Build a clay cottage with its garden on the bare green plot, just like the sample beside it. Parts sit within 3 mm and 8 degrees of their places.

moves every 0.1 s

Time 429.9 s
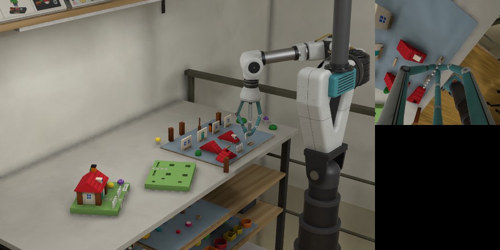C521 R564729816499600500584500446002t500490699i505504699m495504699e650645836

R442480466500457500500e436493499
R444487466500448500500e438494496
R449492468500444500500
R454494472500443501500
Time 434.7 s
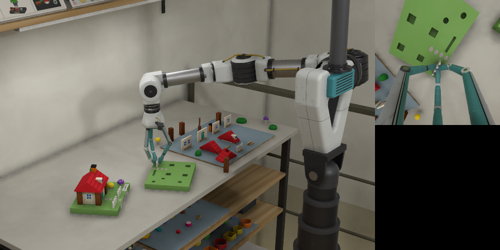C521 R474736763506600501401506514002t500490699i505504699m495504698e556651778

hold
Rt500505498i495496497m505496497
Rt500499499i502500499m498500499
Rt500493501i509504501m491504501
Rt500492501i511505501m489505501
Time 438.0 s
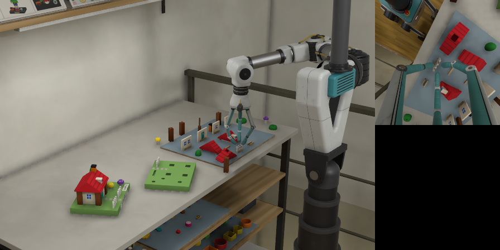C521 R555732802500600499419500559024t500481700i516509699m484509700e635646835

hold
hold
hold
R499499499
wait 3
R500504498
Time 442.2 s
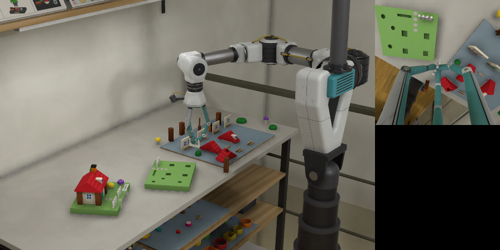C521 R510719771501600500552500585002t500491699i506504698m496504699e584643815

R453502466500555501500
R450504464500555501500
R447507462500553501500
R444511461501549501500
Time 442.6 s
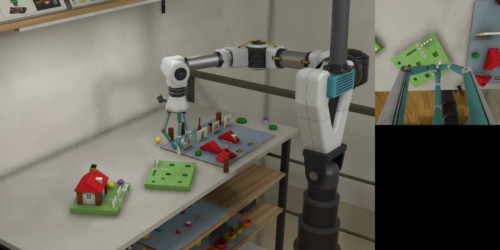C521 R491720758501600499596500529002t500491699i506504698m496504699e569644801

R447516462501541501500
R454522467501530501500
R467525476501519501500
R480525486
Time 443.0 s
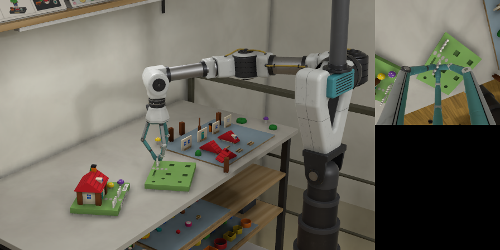C521 R475727747501600499599499490002t500491699i506504698m496504699e557648781

R490519493500504501500
hold
hold
R501500499501500501500t500509497i494494498
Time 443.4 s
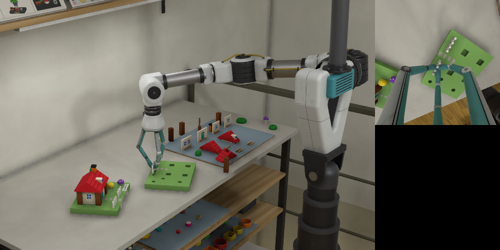C521 R472732745501600499599499486002t500491699i506504698m496504699e555650777

R501499499
hold
hold
R502500499500501503500
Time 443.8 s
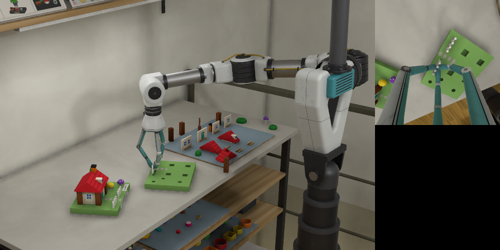C521 R472732745500600500599500486002t500491699i506504699m496504699e555650777

R504501498501502505500
R504502498
R503502498
R501502498
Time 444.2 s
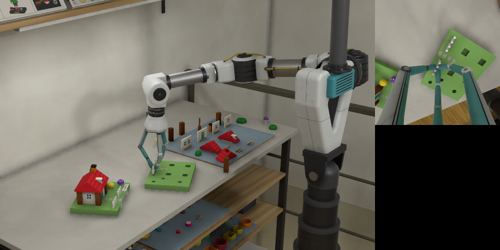C521 R473733745496600501599505484002t500491699i506504699m496504699e557650780

R501503499500501500500
R500504499
R500505499
R500506499
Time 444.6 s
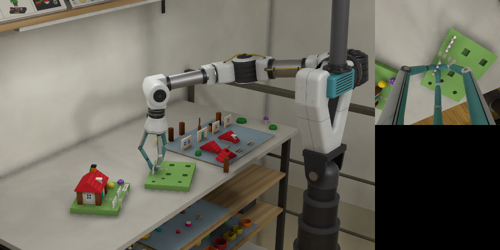C521 R473735745496600501599504483002t500491699i506504699m496504699e557651780

R501506499
hold
hold
Ri494494497m506492497
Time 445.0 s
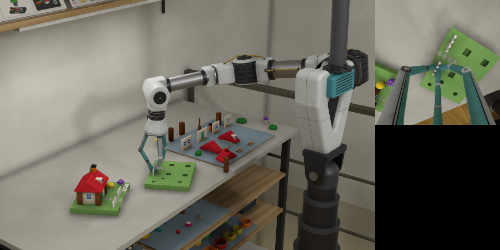C521 R473736745496600501599504483002t500491699i506504699m496504699e557652780

R500500499
hold
Rt500508497i494495497
Rt500504499i498498499m503497499
Rt500499500i501500500m499500500
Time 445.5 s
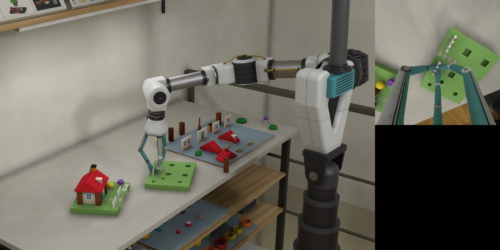C521 R473736745496600501599504483003t500490699i506504699m496504699e557652780

Rt500499500i501500500
Rt500498500i501501500m498501500
Rt500498500i502501500m498501500
Rt500496500i504502500m496502500
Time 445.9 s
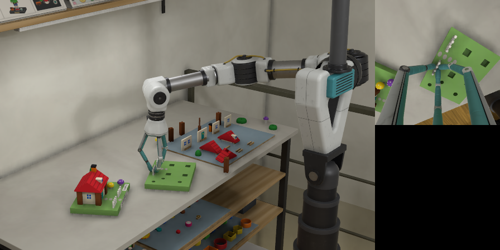C521 R473736745496600501599504483008t500487700i508505699m494506699e557652780

Rt500491500i509505500m490505500
Rt500491500i510505501m488505501
Ri508504501
hold
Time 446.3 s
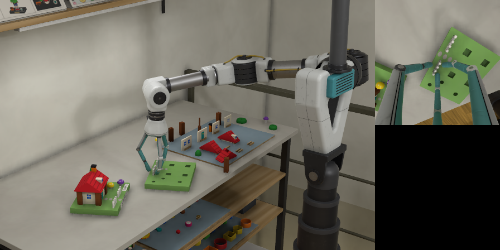C521 R473736745496600501599504483030t500478700i518511700m482511700e557652780

hold
hold
R501491500i501500500
R502481501
R511472511500499500500
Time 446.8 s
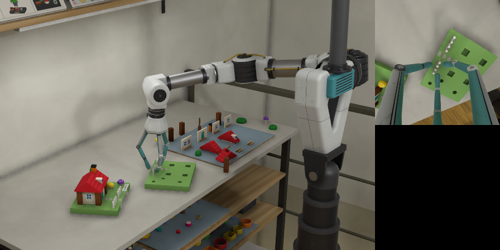C521 R473733745495600501598505483031t500478700i519511700m481511700e557651781

R524469525
R537472542500497500500
R546478552500496499500
R551484557500494499500
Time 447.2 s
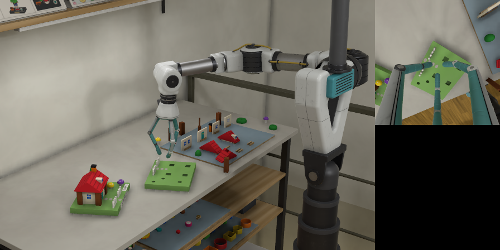C521 R485724759495600501599505487031t500478700i519511700m481511700e566646796

R553489559500492499500
R553492559500490499500
R553493559500489498500
R552494559500487498500
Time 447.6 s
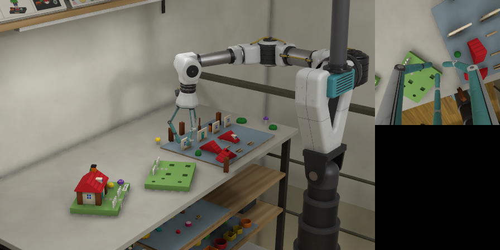C521 R503722780495600501600505498031t500478700i519511700m481511700e584644815

R552496559500486498500
R552497559500485498500
R552498558500485498500
R552498558500484498500
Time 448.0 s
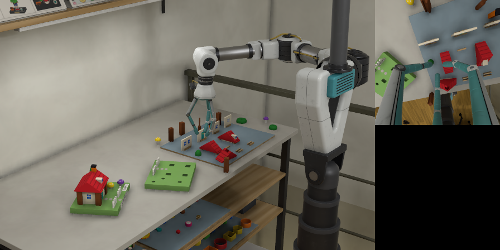C521 R518721798497600500599503514031t500478700i519511700m481511700e604643828

R552498558500484499500
R552499559500484499500e560496517
R552499559500484499500
R552500559500484499500
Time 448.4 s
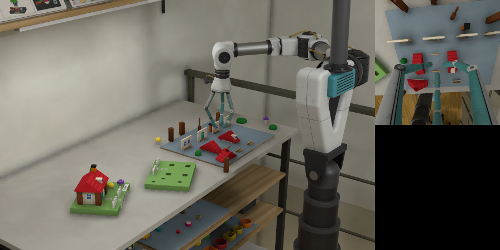C521 R538721821497600499594503534031t500478700i519511700m481511700e625642834

R552500558501484499500
R553501559501484499500
R552501559501484499500
R552502559501486499500
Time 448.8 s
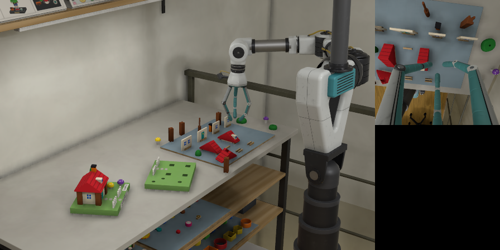C521 R556722842498600499586502551031t500478700i519511700m481511700e644642836

R552503559501487499500
R552505558501488499500e536499497
R553506558501489499500e533499496
R552509558501490499500e528499496
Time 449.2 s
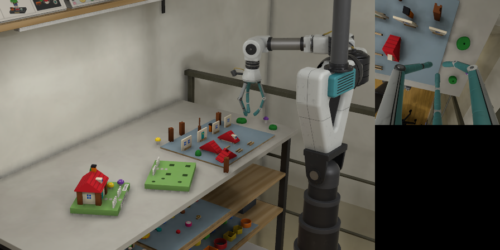C521 R571724860499600499579501562031t500478700i519511700m481511700e657642835

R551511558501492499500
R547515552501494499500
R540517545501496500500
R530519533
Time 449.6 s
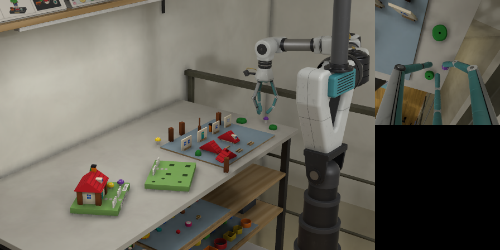C521 R589730880500600499573500568031t500478700i519511700m481511700e664643834

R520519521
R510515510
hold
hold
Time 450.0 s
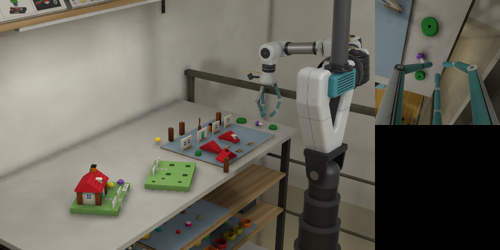C521 R593735885500600500573500568031t500478700i519511700m481511700e665645834

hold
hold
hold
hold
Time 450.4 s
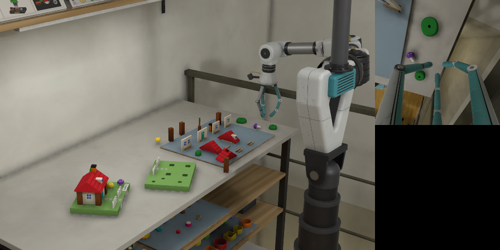C521 R593735885500600500573500568031t500478700i519511700m481511700e665645834

hold
hold
R499493498500505500500t500498500i501501500m498501500
R498488496500511500500
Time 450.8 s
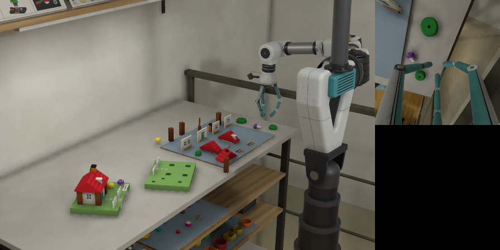C521 R592734885500600500575500566033t500477700i520511700m480511700e665645834

R495484493500521500500i501501500
R493483489500529500500
R491483486500536500500
R489483484500541500500
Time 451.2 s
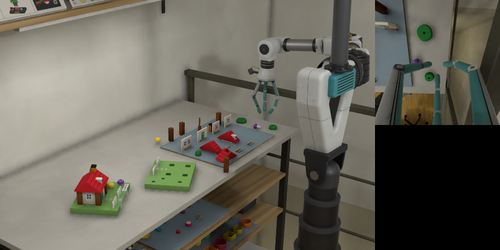C521 R590729882500600500593500537035t500476700i521512700m479512700e665644834

R488484483500544500500
R486485481500547500500
R486486481500549502500
R486487480501551504500e505495499
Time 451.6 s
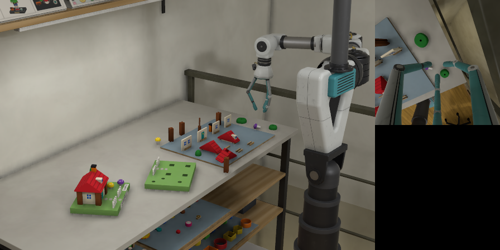C521 R585724876499600501599501483035t500476700i521512700m479512700e665643834

R488489480502553507500
R489490480505554509500
R490492481508555510500
R490493482511556511500
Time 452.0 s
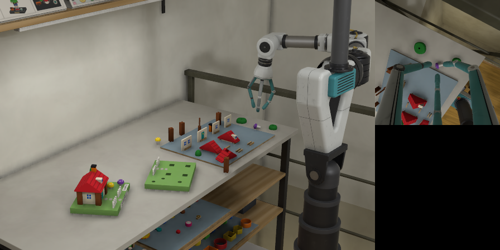C521 R581721870492599511569513429035t500476700i521512700m479512700e670641832

R491496483514556510500
R492498485517556509500
R493501488519556506500e480497506
R494502492521556503500e460499510
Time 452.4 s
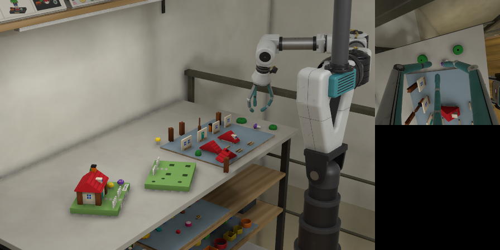C521 R579721868497594534510535407035t500476700i521512700m479512700e670641832

R494504495522556499500
R493505497522556495500
R493508498520555492500
R492509499518554489500
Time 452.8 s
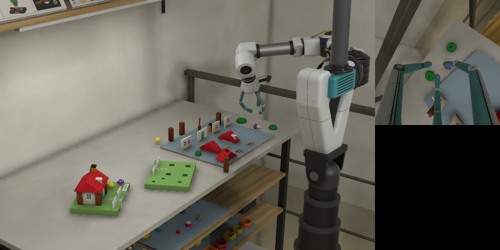C521 R579723868530583548458556429035t500476700i521512700m479512700e648642836

R493511499515551488500e411508493
R494512500512549487500e411500487
R495512502510547487500e415497480
R496512505507545489500e422508475
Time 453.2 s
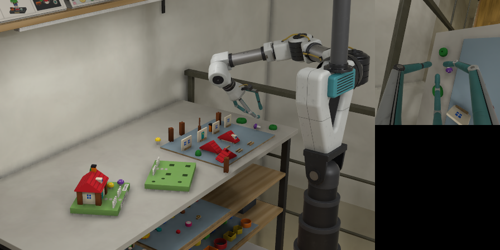C521 R580727867566569530438572469035t500476700i521512700m479512700e618644832

R497511506505540492500
R499512505502536495500
R500513503501527498500
R501513501501518499500
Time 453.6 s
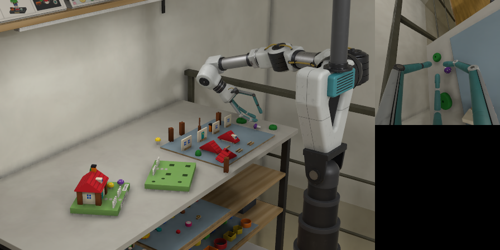C521 R579731868577564502436577497035t500476700i521512700m479512700e597651823

R501510500501509500500
hold
hold
hold
hold
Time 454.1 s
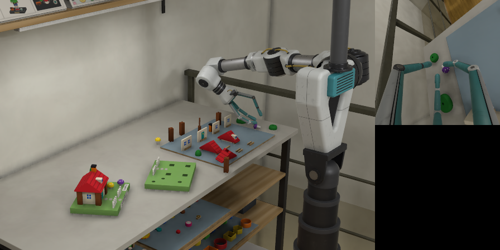C521 R579733868577564498436577501035t500476700i521512700m479512700e593655820

hold
hold
R502498497
hold
R502497497
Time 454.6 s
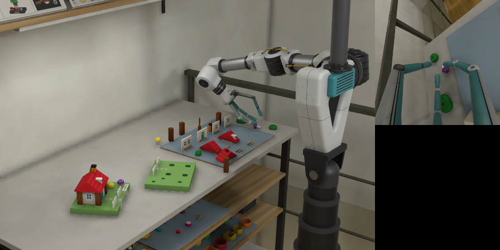C521 R579733867577564499436577501035t500476700i521512700m479512700e593655820

hold
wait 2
Rt500504500
Rt500502501
Rt500502501
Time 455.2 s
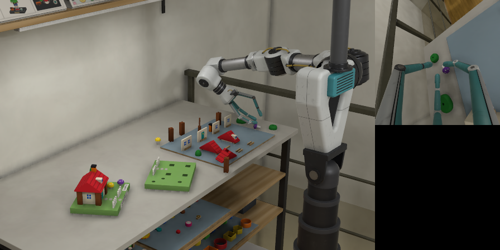C521 R580733867577564498436577501033t500478700i521512700m479512700e594655820

Rt500503501
Rt500504500
Rt500505500
Rt500505499
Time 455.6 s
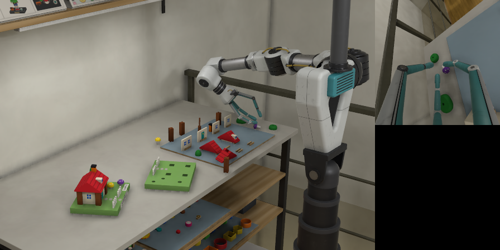C521 R580733867577564498436577501031t500482701i521512700m479512700e594655820

Rt500505499
Rt500505499
hold
hold
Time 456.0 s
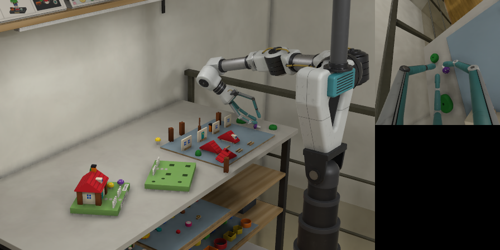C521 R580733867577564498436577501027t500488700i521512700m479512700e594655820

hold
R501502498500501500500
R501506497500502500500
R501509497
R501510497
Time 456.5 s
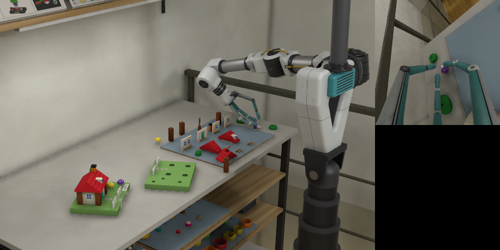C521 R580735867576564497436577502026t500489699i521512700m479512700e592656819

R501509498501501500500
R502507498
R501505498
R501503497
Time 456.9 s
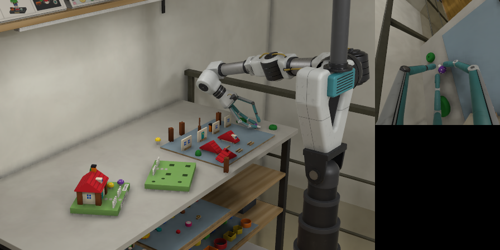C521 R580738867577564497436577503026t500489699i521512700m479512700e590659817

hold
hold
hold
Ri497498501m503498500
hold
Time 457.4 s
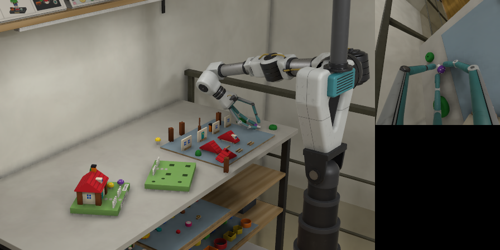C521 R579739867577564497436577503026t500489699i520512700m480512700e589660816

Rm504498500
Ri495497499m504498500
Ri495497499m504498500
Ri495497499m504498500
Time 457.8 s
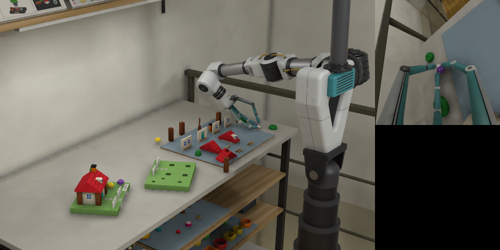C521 R579739867576564497436577503019t500489699i516509700m484509700e589660816

Ri495498499m505498499
Ri494499499m506498499
Ri493500498m507498498
Ri492500498m508499498
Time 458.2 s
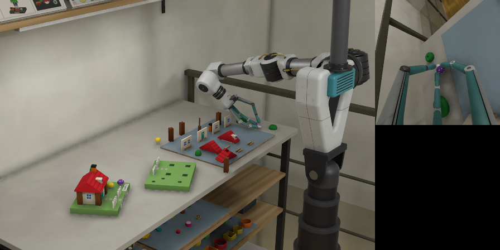C521 R579739867576564497436577503018t500489699i515508700m484508700e589660816

Ri491500498m508499498
Rm509500498
hold
hold
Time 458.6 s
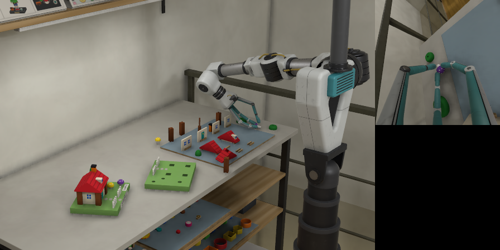C521 R579739867576564497436577503018t500489699i515508700m485509700e589660816

hold
hold
R502498497
hold
hold
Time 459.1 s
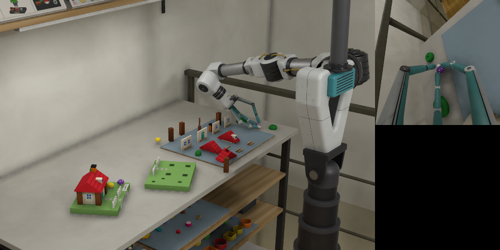C521 R579739867577564497436577503018t500489699i515508700m485509700e590660816

hold
R501488496
R499478494
R491467484500499501500
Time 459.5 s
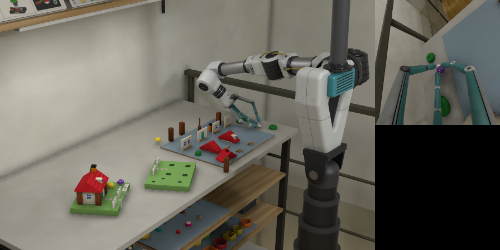C521 R579737867577564497436577503018t500489699i515508700m485509701e592657818

R481463471500498502500e511469512
R470465456500497505500e507467511
R464469447500496507500e502468507
R459476440499495509500e498465500
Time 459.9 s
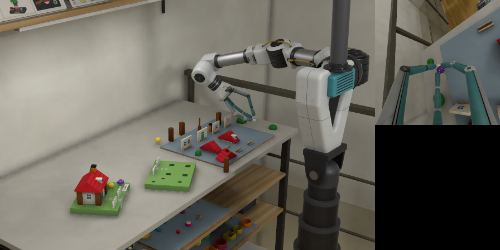C521 R571726856573568500432573501018t500489699i515508700m485509701e596646823

R458481438499494512500e494467499
R457484437499492514500e495471498
R457487436498491516500e499479499
R457489437497490518500e499484499
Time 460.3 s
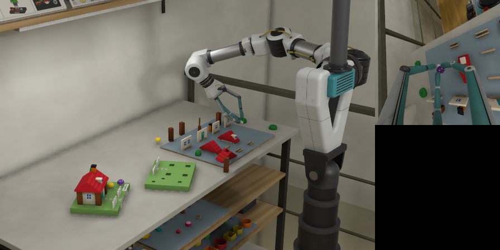C521 R555721835562578506422562493018t500489699i515508700m485509701e595635823

R457491437497489519500
R458492437496488520500
R458493438495487521500e498483497
R458494438494487522500e495470493
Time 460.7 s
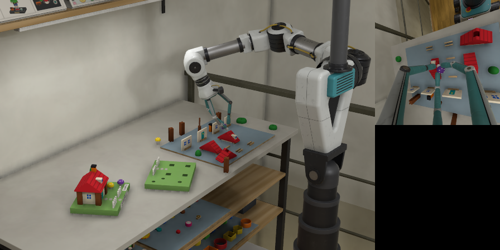C521 R539719815541590511412543479018t500489699i515508700m485509701e594630822

R459495439493487522500e494461490
R459496439492487522500
R459497439491486522500
R458499440490486522500
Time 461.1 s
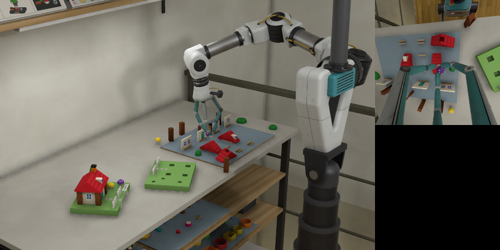C521 R524719794516598508409518462018t500489699i515508700m485509701e591620819

R458499441489486521500
R458500441489487520500e491509496
R458501440489488518500
R457502440489488517500
